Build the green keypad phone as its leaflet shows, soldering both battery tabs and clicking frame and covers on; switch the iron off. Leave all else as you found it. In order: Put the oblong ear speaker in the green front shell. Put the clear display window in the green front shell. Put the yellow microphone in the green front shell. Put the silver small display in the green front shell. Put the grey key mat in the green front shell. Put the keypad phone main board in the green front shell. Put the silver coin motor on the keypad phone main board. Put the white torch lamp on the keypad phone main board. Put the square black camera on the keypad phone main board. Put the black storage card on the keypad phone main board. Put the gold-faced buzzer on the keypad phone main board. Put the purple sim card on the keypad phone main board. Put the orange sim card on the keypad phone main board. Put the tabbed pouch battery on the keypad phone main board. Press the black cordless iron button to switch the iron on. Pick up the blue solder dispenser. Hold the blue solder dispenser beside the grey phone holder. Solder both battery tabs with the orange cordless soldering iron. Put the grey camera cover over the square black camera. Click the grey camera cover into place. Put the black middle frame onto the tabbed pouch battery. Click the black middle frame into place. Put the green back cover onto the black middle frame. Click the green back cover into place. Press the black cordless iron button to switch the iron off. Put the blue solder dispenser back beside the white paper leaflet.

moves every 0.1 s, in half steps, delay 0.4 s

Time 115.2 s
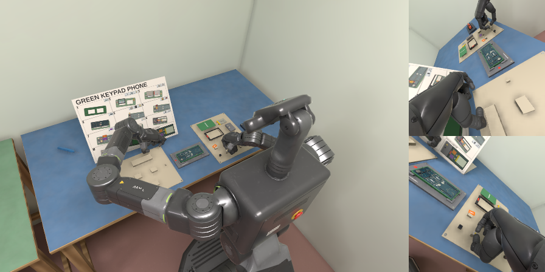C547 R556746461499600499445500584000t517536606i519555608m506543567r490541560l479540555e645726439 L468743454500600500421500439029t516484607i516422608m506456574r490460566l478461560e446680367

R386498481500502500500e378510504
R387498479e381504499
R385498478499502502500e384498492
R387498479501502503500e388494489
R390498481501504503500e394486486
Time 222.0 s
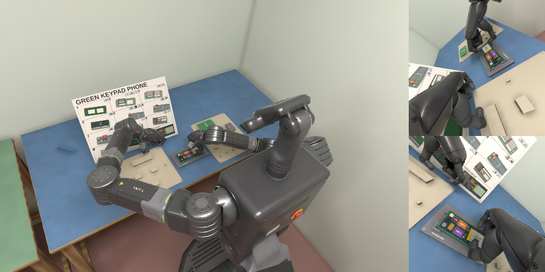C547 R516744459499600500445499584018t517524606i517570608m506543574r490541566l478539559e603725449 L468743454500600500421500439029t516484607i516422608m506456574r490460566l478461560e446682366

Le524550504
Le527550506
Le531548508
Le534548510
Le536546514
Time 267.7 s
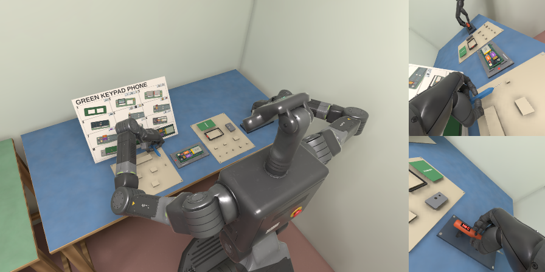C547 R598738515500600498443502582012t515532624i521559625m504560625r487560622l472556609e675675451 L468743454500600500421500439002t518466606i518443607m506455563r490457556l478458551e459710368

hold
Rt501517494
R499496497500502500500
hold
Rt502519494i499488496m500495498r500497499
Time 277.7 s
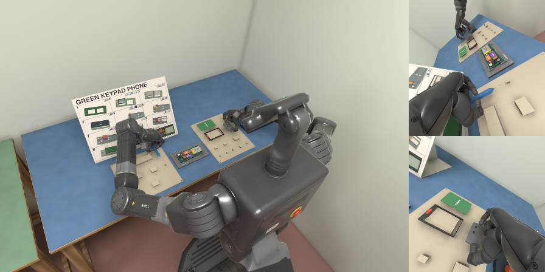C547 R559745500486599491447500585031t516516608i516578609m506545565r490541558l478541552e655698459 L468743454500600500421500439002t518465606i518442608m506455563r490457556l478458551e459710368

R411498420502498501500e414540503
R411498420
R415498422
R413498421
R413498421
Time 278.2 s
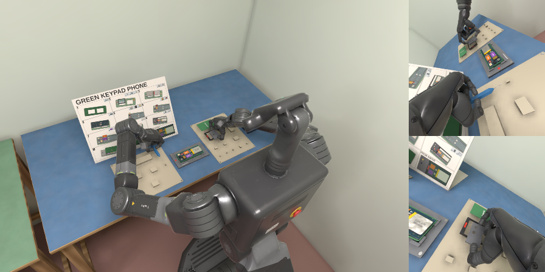C547 R541744485486599491447500585031t516516608i516578609m506545565r490541558l478541552e640709461 L468743454500600500421500439002t518465606i518442608m506455563r490457556l478458551e459710368

R413498421500498500500e398524483
R416498423e402518481
R425500432e413514479
R438502442e427512476
R454508458e449508479
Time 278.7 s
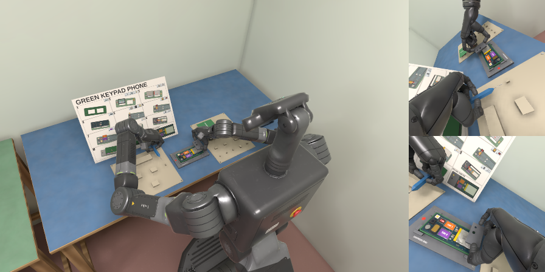C547 R518744465485599491446499584031t516516608i516578609m506545565r490541558l478541552e617718459 L468743454500600500421500439002t518465606i518442608m506455563r490457556l478458551e459710368

R469512470
R486510486
hold
R503498499501500503500
hold
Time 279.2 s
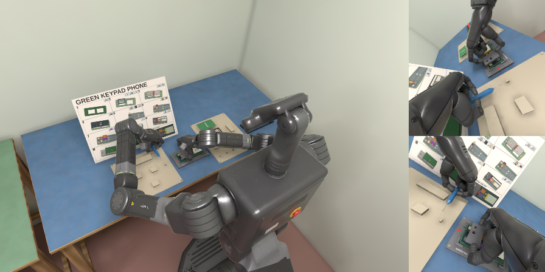C547 R502746451486599492446499584031t516516608i516578609m506545565r490541558l478541552e597721454 L468743454500600500421500439002t518465606i518442608m506455563r490457556l478458551e459710368

R503498499
hold
hold
R503498499
R504498501
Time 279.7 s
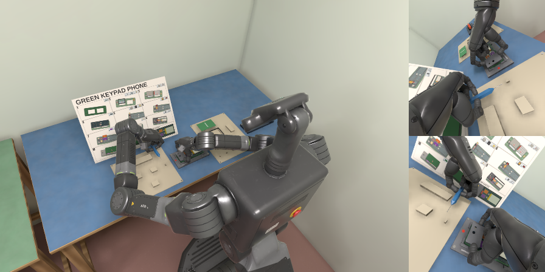C547 R500747450485598492445499584031t516516608i516578609m506545565r490541558l478541552e595722453 L468743454500600500421500439002t518465606i518442608m506455563r490457556l478458551e459710368

hold
hold
R503498499
hold
hold
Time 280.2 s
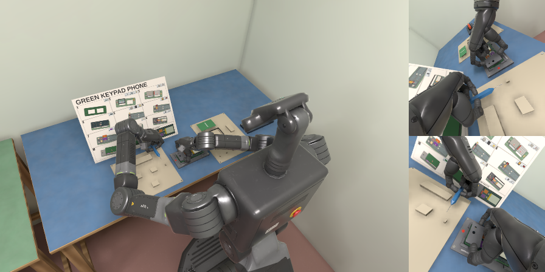C547 R501747450485598492445499584031t516516608i516578609m506545565r490541558l478541552e596722453 L468743454500600500421500439002t518465606i518442608m506455563r490457556l478458551e459710368

hold
hold
hold
hold
hold
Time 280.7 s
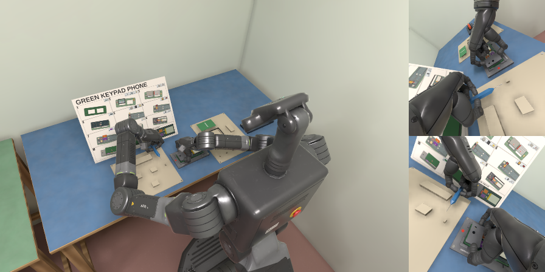C547 R501747450485598492445499584031t516516608i516578609m506545565r490541558l478541552e596722453 L468743454500600500421500439002t518465606i518442608m506455563r490457556l478458551e459710368

hold
R504498498491498511500
R504496498484498521500
R506498499487498520500
R506500499493500510500
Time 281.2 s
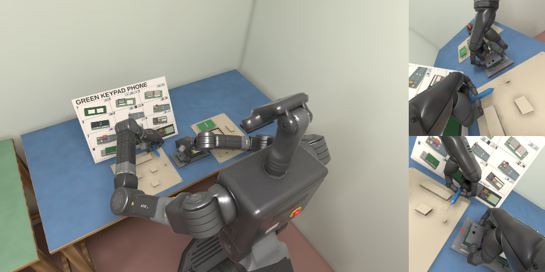C547 R501747450485598492445499584031t516516608i516578609m506545565r490541558l478541552e596722453 L468743454500600500421500439002t518465606i518442608m506455563r490457556l478458551e459710368

R503502499
R501504498
hold
hold
R503498499
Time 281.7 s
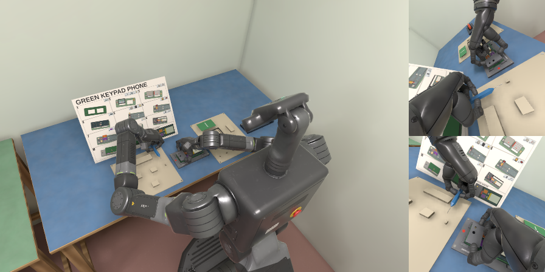C547 R501747449475595484445499583031t516516608i516578609m506545565r490541558l478541552e602724452 L468743454500600500421500439002t518465606i518442608m506455563r490457556l478458551e459710368

hold
hold
Rt499502500i500498500
Rt500501500i500500501
Rt500499501i500501501
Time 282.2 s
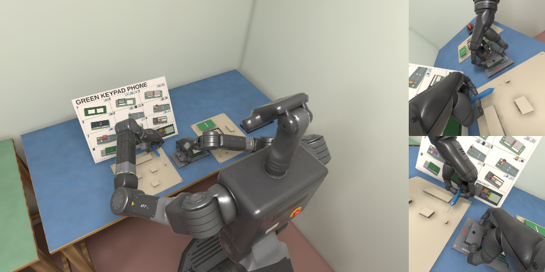C547 R501747449475595484445500583031t516516608i516578609m506545565r490541558l478541552e602724452 L468743454500600500421500439002t518465606i518442608m506455563r490457556l478458551e459710368

Rt500498503i500502503
R503496499
R501488498
R501486498
R501488498m500499502r500500502l500500502
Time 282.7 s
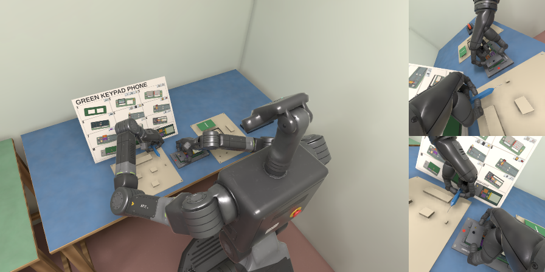C547 R501747449475595484445499583031t516515609i516579610m506545565r490541558l478541552e602724452 L468743454500600500421500439002t518465606i518442608m506455563r490457556l478458551e459710368

Rt500499500m500499505r500498503l501498503
Ri500501500m500500506r501497504l500499502
Rm500500506r501498503l501498503
Rt500502496i500498496m500500505r500501505l501499505
R500498500503500495500t501504495i501495495
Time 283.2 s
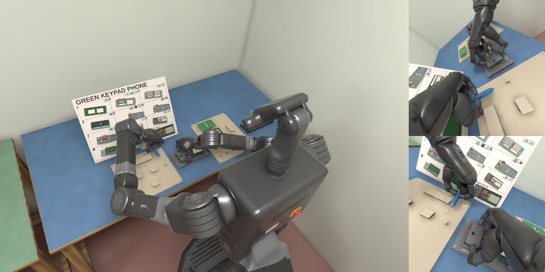C547 R501746449475595484445500583033t516514611i516580612m506544566r490541559l478541553e601724452 L468743454500600500421500439002t518465606i518442608m506455563r490457556l478458551e459710368

R500498500506502487500t500504496l500500502
R498498499509502482500t500502500i500498499
R498498499509502482500t500501500
R500502500506500487500
R501508498
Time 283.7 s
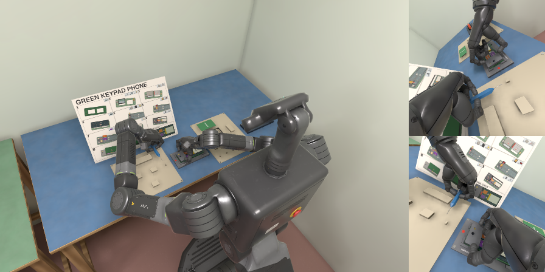C547 R501746449477596485445500583029t516516607i516577608m506544574r490540565l479539559e601724452 L468743454500600500421500439002t518465606i518442608m506455563r490457556l478458551e459710368

R503512499
R503514499
R503514499
R503520499e506502502
R503526499
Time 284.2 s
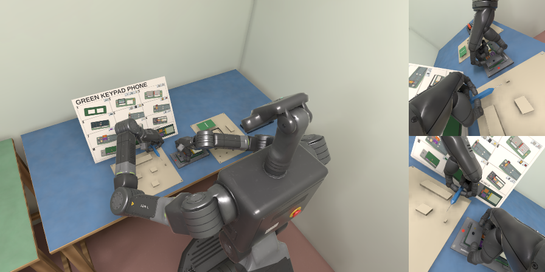C547 R501747450487599490446501584027t516518607i516576607m506544574r490540566l479539559e595722453 L468743454500600500421500439002t518465606i518442608m506455563r490457556l478458551e459710368

R503530499
Ri500499501
Ri500499502
R503520502
R503512502
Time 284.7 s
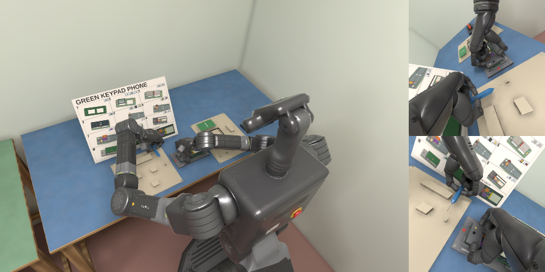C547 R501748449486598490445501584027t516518606i516576607m506544574r490540566l479539559e595722453 L468743454500600500421500439002t518465606i518442608m506455563r490457556l478458551e459710368

R504500501t499499501
R503490499
R503480499
R503472499
R504474498
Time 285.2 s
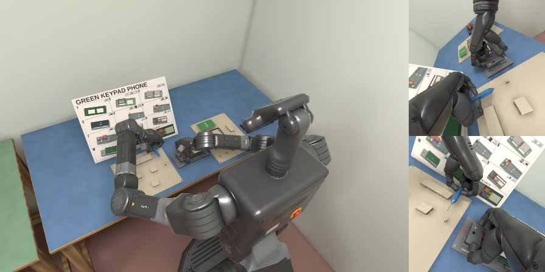C547 R501748450486599490445501584027t517518606i517575607m506544574r490540566l479539559e595722453 L468743454500600500421500439002t518465606i518442608m506455563r490457556l478458551e459710368

R503480499t500500499i500500499
hold
hold
hold
R519496515t500497501i500503500
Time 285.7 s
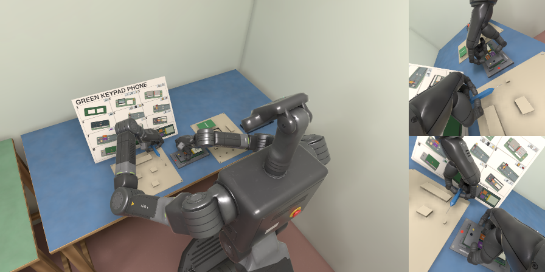C547 R501744450487599490446501584027t516518607i516575608m506544574r490540566l479539559e594721454 L468743454500600500421500439002t518465606i518442608m506455563r490457556l478458551e459710368

R539494535t499495503i499505503
R563498561e572490528
R576500574502502501500e590484531
R586504583
R588502584
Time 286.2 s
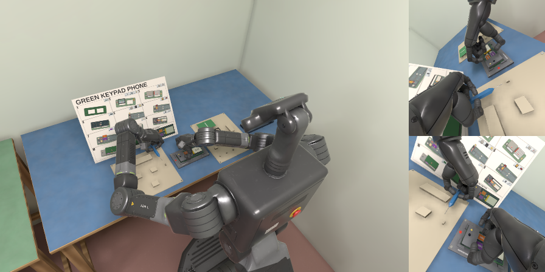C547 R502743451487599490446501584029t516516607i516577608m506544574r490540566l479539559e594720454 L468743454500600500421500439002t518465606i518442608m506455563r490457556l478458551e459710368

R590504588
R589504587
R583506581
R574506573502500501500e580466505
R558510557
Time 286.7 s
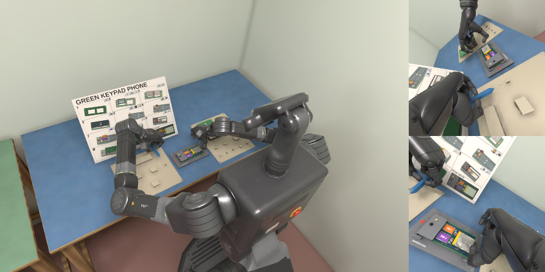C547 R521743470486599491446501584034t515513609i515580610m506544574r490540566l479539559e615717460 L468743454500600500421500439002t518465606i518442608m506455563r490457556l478458551e459710368

R542512542
R523510520
hold
R501498498
hold
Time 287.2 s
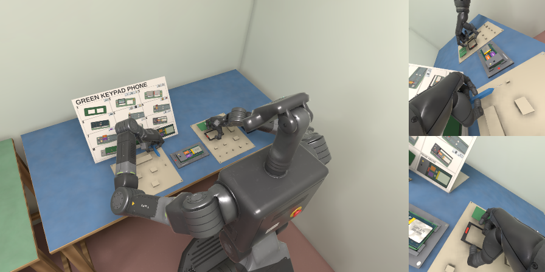C547 R538745487486599491446500584034t515513609i515580610m506544574r490540566l479539559e636710462 L468743454500600500421500439002t518465606i518442608m506455563r490457556l478458551e459710368

hold
hold
hold
R499498497
R498498496
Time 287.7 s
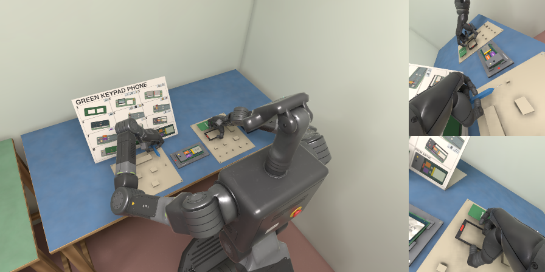C547 R540746489486599491446500584034t515513609i515580610m506544574r490540566l479539559e639709461 L468743454500600500421500439002t518465606i518442608m506455563r490457556l478458551e459710368

hold
hold
hold
hold
hold
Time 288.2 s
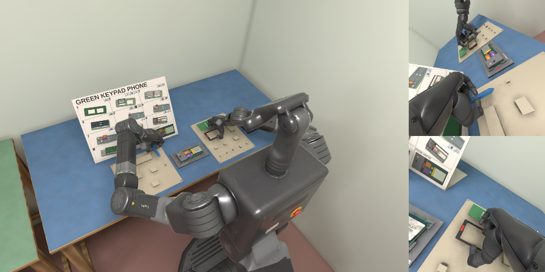C547 R540746489486599491446500584034t515513609i515580610m506544574r490540566l479539559e638709461 L468743454500600500421500439002t518465606i518442608m506455563r490457556l478458551e459710368

hold
hold
hold
R500508500
R500516500
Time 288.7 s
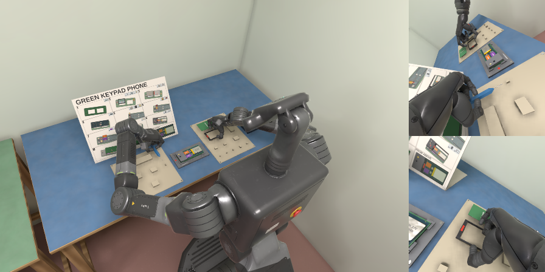C547 R540746489486599491446500584034t515513609i515580610m506544574r490540566l479539559e638709461 L468743454500600500421500439002t518465606i518442608m506455563r490457556l478458551e459710368

R501516498
hold
hold
hold
Rt501504497i501497497
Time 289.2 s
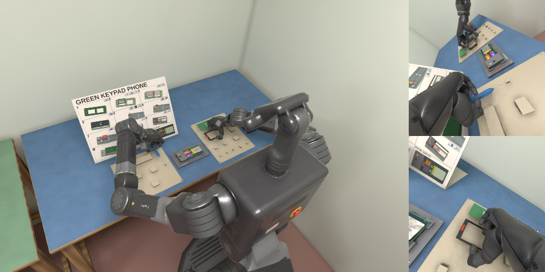C547 R540749489486599491446500584034t515513609i515580610m506544574r490540566l479539559e638710461 L468743454500600500421500439002t518465606i518442608m506455563r490457556l478458551e459710368

Rt501506497i501495497
Ri501495498
Rt500501501i500499501
Rt499502500i500495500m500500497r500500497l500501498
Rl501500497
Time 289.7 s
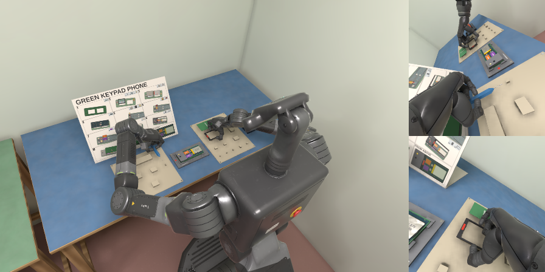C547 R540749489486599491446500584031t516515608i516579609m506544574r490540566l479539559e638710460 L468743454500600500421500439002t518465606i518442608m506455563r490457556l478458551e459710368

Rt500503499m500500497r500500497l501500497
Rm500500497r500500497l501500498
Rm500500497r500500497l500500498
Rm500500497r500500497l500500498
hold
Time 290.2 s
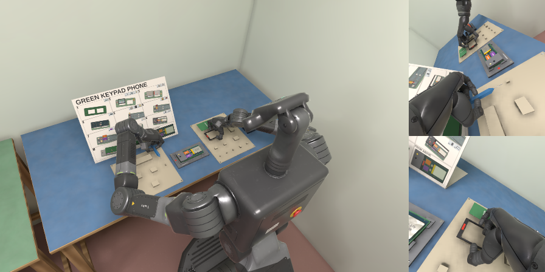C547 R540749489486599491446500584030t516516608i516578609m506544572r490540564l479539558e638710461 L468743454500600500421500439002t518465606i518442608m506455563r490457556l478458551e459710368

Rm500500497r500501498l500501498
R501492498
R501478498
R501472498m500501499r499501499l500501499
hold
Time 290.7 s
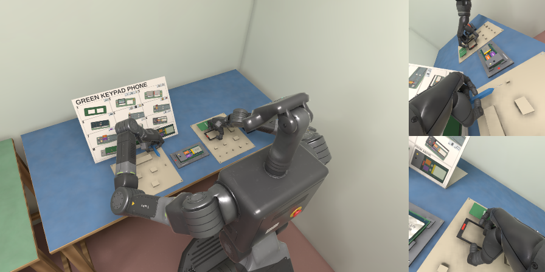C547 R540749489486599491446500584030t516516608i516578609m506544567r490540559l479539554e638710461 L468743454500600500421500439002t518465606i518442608m506455563r490457556l478458551e459710368

hold
hold
R483494482499500502500
R466490461
R446492433501500503500
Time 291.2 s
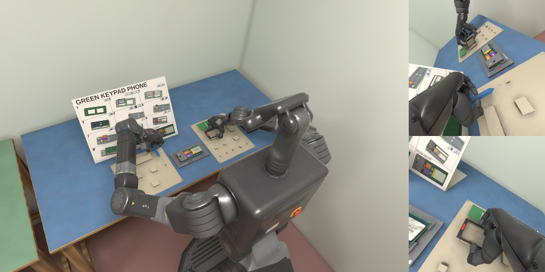C547 R540746489486599491446500584031t516516608i516578609m506545565r490542558l478541552e638709461 L468743454500600500421500439002t518465606i518442608m506455563r490457556l478458551e459710368

R434494418
R426498406502500501500e420536490
R421496405502500501500e412534488
R429500412502500504500e420530483
R440504424
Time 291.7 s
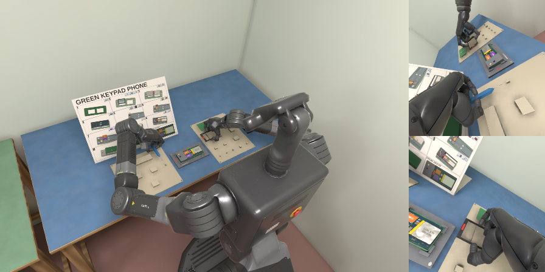C547 R533745481484598491446499584031t516516608i516578609m506545565r490542558l478541552e633712461 L468743454500600500421500439002t518465606i518442608m506455563r490457556l478458551e459710368

R456510443
R472514462
R486512481
hold
hold
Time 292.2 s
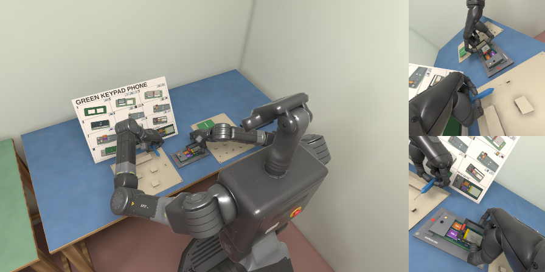C547 R516745461483598492446497584031t516516608i516578609m506545565r490542558l478541552e615720458 L468743454500600500421500439002t518465606i518442608m506455563r490457556l478458551e459710368

hold
hold
hold
R504498501
hold
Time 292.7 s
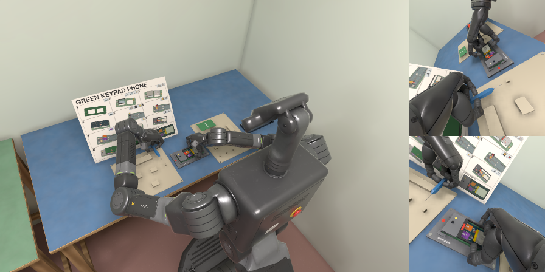C547 R513747457483598492446497584031t516516608i516578609m506545565r490542558l478541552e610722455 L468743454500600500421500439002t518465606i518442608m506455563r490457556l478458551e459710368

hold
hold
hold
hold
hold
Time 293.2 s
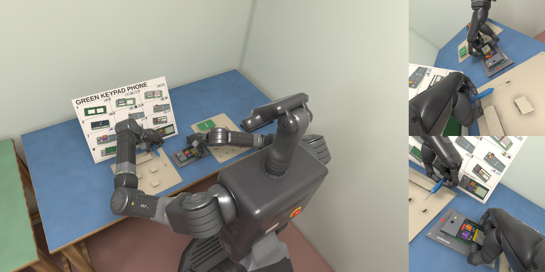C547 R513747458483598492446497584031t516516608i516578609m506545565r490542558l478541552e610722455 L468743454500600500421500439002t518465606i518442608m506455563r490457556l478458551e459710368

hold
hold
R501496498499498502500
R502496497498498503500
hold
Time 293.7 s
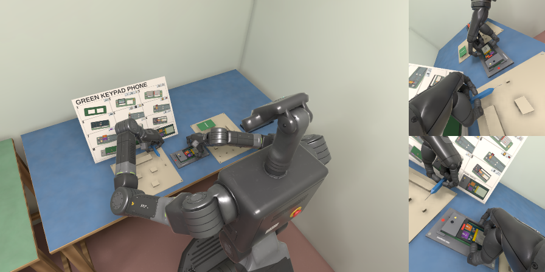C547 R513747458483598492446497584031t516516608i516578609m506545565r490542558l478541552e610722455 L468743454500600500421500439002t518465606i518442608m506455563r490457556l478458551e459710368

R502500497
R501502498
R501504498
hold
hold
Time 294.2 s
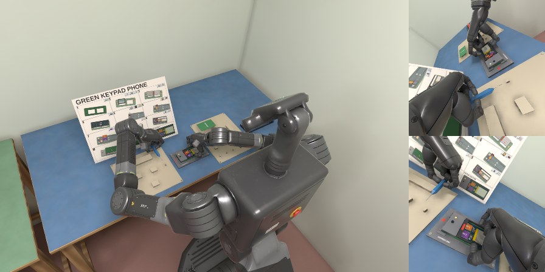C547 R513747457481598491446498584031t516516608i516578609m506545565r490542558l478541552e611722455 L468743454500600500421500439002t518465606i518442608m506455563r490457556l478458551e459710368

hold
Rt499503500i500497499r500501500
Rt500501500i500499500r500501500
Rt500499501i500500501r500499500
Rt500498502i500502503r500499500
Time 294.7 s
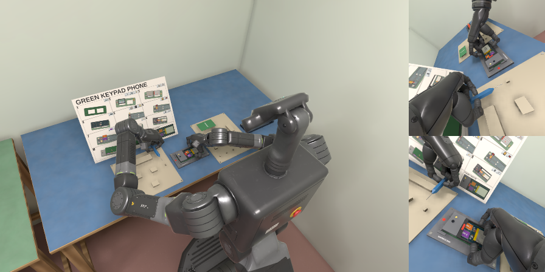C547 R513748457481598491446498584031t516516608i516578609m506545565r490542558l478541552e611722455 L468743454500600500421500439002t518465606i518442608m506455563r490457556l478458551e459710368

hold
R503492499t500499502
R503486499
R500486500m500499502r500500502l500500501
Rt500499501m500499505r500500503l500499504
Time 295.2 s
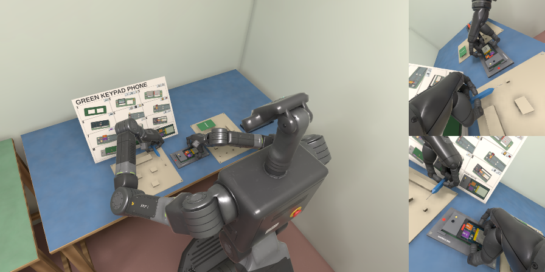C547 R513748457481598491446498584033t515514609i516580611m506545565r490541558l478541552e611722455 L468743454500600500421500439002t518465606i518442608m506455563r490457556l478458551e459710368

Rt500499500i500501500m500499507r500499503
R503498499m500500506r500500502l500500503
Rm500500504r500500502l500500502
Rr500500502
Rm500500501r500500502l501500502
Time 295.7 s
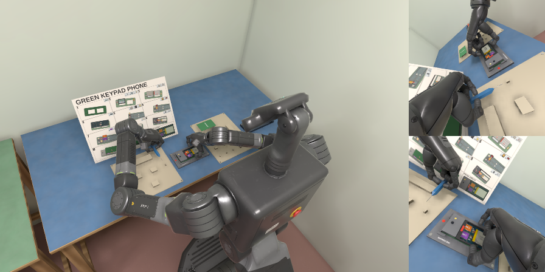C547 R513746457481598491446498584034t516513611i516580612m506544568r490541560l478540555e611722455 L468743454500600500421500439002t518465606i518442608m506455563r490457556l478458551e459710368

Rr500500502
Rr500500502l501500501
Rr500500502l500499501
R503498499499500497500t501505496i501495496l500499501
R505498503498502492500
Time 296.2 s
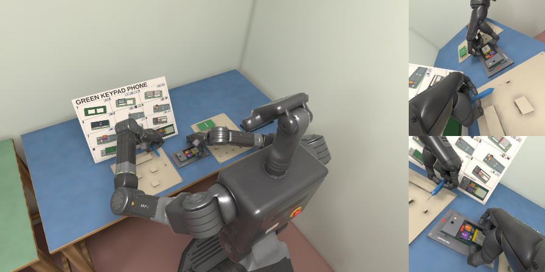C547 R513746457481598491446498584034t516513611i516581612m506544574r490541563l478540558e611722455 L468743454500600500421500439002t518465606i518442608m506455563r490457556l478458551e459710368

R507498504497502491500
R505504503i500498498
R502510501499500497500i500499499
R501514498
R501514498
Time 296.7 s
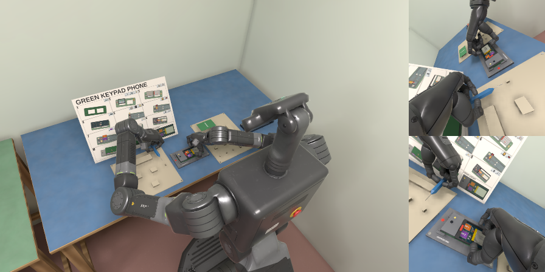C547 R514746458484598490446500584028t516517607i517577608m506544574r490541566l478539559e610722456 L468743454500600500421500439002t518465606i518442608m506455563r490457556l478458551e459710368

R501516498
R503522499
R503528499t499500500i499501501
R503530499
hold
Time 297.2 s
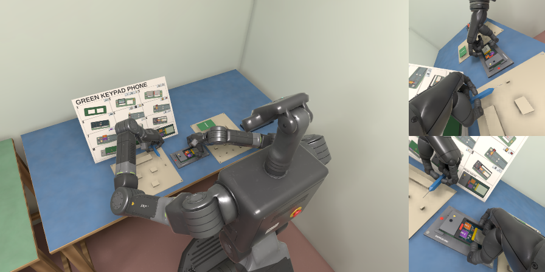C547 R514748458486598490446501584027t516518606i517575607m506544574r490541566l478539559e610722456 L468743454500600500421500439002t518465606i518442608m506455563r490457556l478458551e459710368

R503524499t499499501i499500502
R503516499
R503506499t499498501
R503494499i499500502
R503484499e497492508
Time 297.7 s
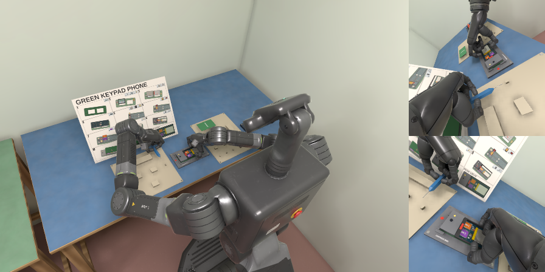C547 R514748458485598490446501584026t516519606i516576606m506544574r490541566l478539559e610722455 L469743453500600500421500439002t518465606i518442608m506455563r490457556l478458551e459710368

R503476499e495490511
R504474498t500501500e495490511
R502476497i500500499e494492506
R501482498
hold
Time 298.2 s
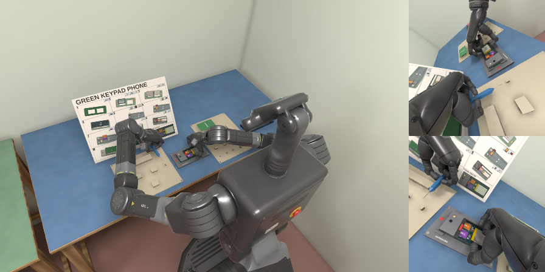C547 R514747458487599490446502584028t516517607i516576609m506544574r490541566l478539559e609722456 L468744454500600500421500439002t518465606i518442608m506455563r490457556l478458551e459710368

hold
hold
hold
R508496520t499495503i499505503
R516496542t499494504i499505504
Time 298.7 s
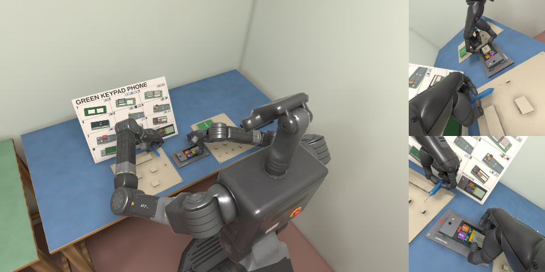C547 R514743458486599490446502584027t516518607i516576608m506544574r490541566l478539559e609720457 L468743454500600500421500439002t518465606i518442608m506455563r490457556l478458551e459710368

R526496573
R533500589502500501500t500498502
R538502602
R540502606
R539502607
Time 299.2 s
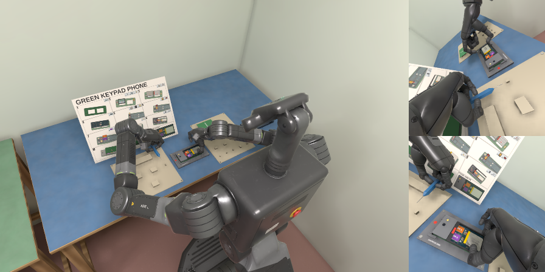C547 R516743463486599490446502584034t515513610i515581611m506544574r490541566l478539559e610719458 L468743454500600500421500439002t518465606i518442608m506455563r490457556l478458551e459710368

R538502606e537470520
R534504597e529472517
R532504586502500501500
R525506564
R518510545
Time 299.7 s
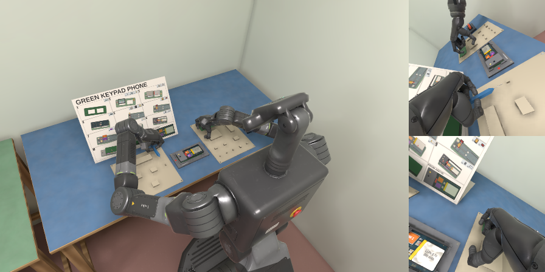C547 R524744488486599490446501584035t515512611i515581612m506544574r490541566l478539559e621713462 L468743454500600500421500439002t518465606i518442608m506455563r490457556l478458551e459710368

R511508524502502501500
hold
hold
R499498497
hold
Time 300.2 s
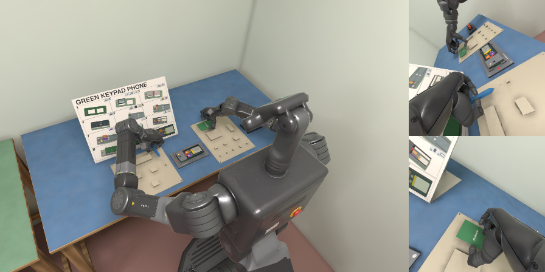C547 R530745504486598490446501584035t515512611i515581612m506544574r490541566l478539559e626709465 L468743454500600500421500439002t518465606i518442608m506455563r490457556l478458551e459710368

hold
hold
R499498497
hold
R499498497
